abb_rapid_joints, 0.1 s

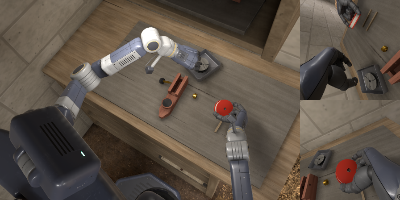R joints 74 63 -100 104 51 -31 88, 545 -174 120, 27 78 -56, 90 -42 -15, 45, tips 15 7 125, 15 88 125, 6 45 63, -10 42 56, -22 41 51. L joints 20 69 -59 70 71 -66 -65, 634 24 176, 51 2 -86, 3 100 3, 20, tips 15 -22 125, 15 -71 125, 6 -43 74, -10 -40 66, -21 -39 59. Torso joints 575. Base. Camera 96 -312 1165, 28 35 -89, 56 -82 -14
T_ROB_R: MoveAbsJ [73.6,63.3,-99.7,103.8,50.7,-30.8,88.2], vmax, fine, tool0;
T_ROB_R: g_MoveTo 44.7;
T_ROB_R: Set_thumb [15.0,6.7,124.7];
T_ROB_R: Set_index [15.3,87.8,125.5];
T_ROB_R: Set_middle [6.2,45.0,63.3];
T_ROB_R: Set_ring [-10.4,41.8,56.1];
T_ROB_R: Set_little [-21.8,41.4,51.3];
T_ROB_L: MoveAbsJ [20.0,68.7,-58.7,70.0,71.4,-66.4,-64.8], vmax, fine, tool0;
T_ROB_L: g_MoveTo 20.1;
T_ROB_L: Set_thumb [14.9,-22.2,124.7];
T_ROB_L: Set_index [15.2,-71.3,125.3];
T_ROB_L: Set_middle [6.4,-43.4,73.8];
T_ROB_L: Set_ring [-9.7,-40.2,66.1];
T_ROB_L: Set_little [-20.9,-39.4,59.3];
Set_torso [575.4];
Set_base [0.0,0.0,0.0];

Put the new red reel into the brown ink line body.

T_ROB_R: MoveAbsJ [69.0,64.4,-102.3,99.0,62.0,-19.1,80.7], vmax, fine, tool0;
T_ROB_R: g_MoveTo 29.3;
T_ROB_R: Set_thumb [16.0,25.1,123.5];
T_ROB_R: Set_index [16.6,69.3,124.4];
T_ROB_R: Set_ring [-10.6,42.1,55.7];
T_ROB_R: Set_little [-21.4,41.4,51.3];
T_ROB_L: MoveAbsJ [24.6,62.9,-55.2,76.4,75.1,-65.1,-62.8], vmax, fine, tool0;
T_ROB_L: g_MoveTo 20.0;
T_ROB_L: Set_thumb [14.8,-22.3,124.7];
T_ROB_L: Set_index [15.1,-70.7,125.3];
T_ROB_L: Set_middle [6.1,-43.1,74.2];
T_ROB_L: Set_ring [-9.8,-40.2,65.6];
T_ROB_L: Set_little [-21.4,-39.4,58.7];
Set_base [0.1,0.0,0.0];
